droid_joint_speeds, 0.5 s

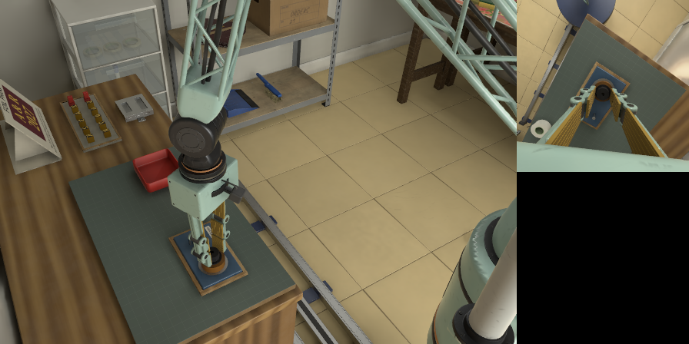R joints -47 43 124 0 14 -157, 457 459 83, 0 0 -100, -42 91 0, 39. Torso joints 214. Camera -187 709 921, 65 -37 -67, -50 -87 0

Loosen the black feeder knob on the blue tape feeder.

[0.00, 0.00, 0.00, 0.02, 0.00, 1.11, 0.78, 0.000]
